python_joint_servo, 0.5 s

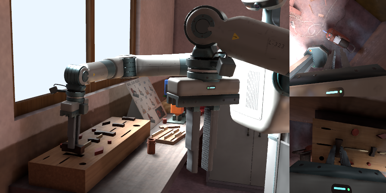R joints 85 37 -88 87 -98 89 -95, 691 -242 126, 5 -4 -100, -56 -83 0, 17. L joints 96 70 -77 107 97 -106 -47, 521 461 288, 0 0 -100, 100 10 0, 21. Torso joints 688. Base. Camera 817 1055 528, -29 -94 -17, -96 29 2
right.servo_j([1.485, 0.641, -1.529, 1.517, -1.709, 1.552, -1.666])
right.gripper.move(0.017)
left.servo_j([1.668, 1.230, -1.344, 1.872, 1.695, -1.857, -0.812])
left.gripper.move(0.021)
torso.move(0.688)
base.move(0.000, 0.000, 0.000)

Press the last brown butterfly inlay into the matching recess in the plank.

right.servo_j([1.478, 0.642, -1.531, 1.520, -1.715, 1.544, -1.663])
right.gripper.move(0.000)
